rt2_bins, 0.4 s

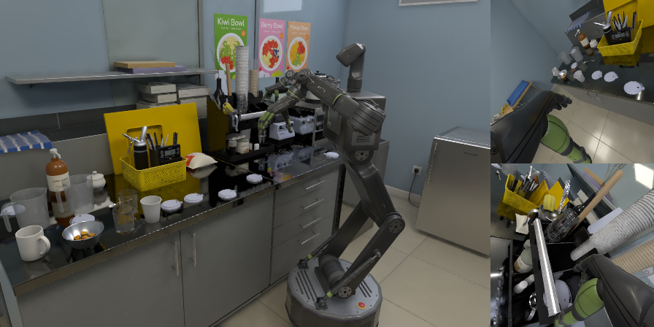R 265 -741 338, 16 -13 -98, 98 -9 17, 63, tips 15 -8 124, 15 97 126, 6 43 73, -10 41 65, -21 39 58. L 427 226 390, 0 0 -100, -100 0 0, 96, tips 15 12 123, 21 -106 124, 4 -106 125, -13 -107 122, -28 -104 102. Base. Camera 710 1489 707, -12 -93 -33, -99 12 2

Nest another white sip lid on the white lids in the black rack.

0 87 180 122 128 98 132 82 128 128 128 128 128 128 128 128 129 128 128 129 128 128 128 127 128 128 128 128 128 0 128 128 128 128 128 128 128 128 128 128 128 128 128 128 128 128 128 128
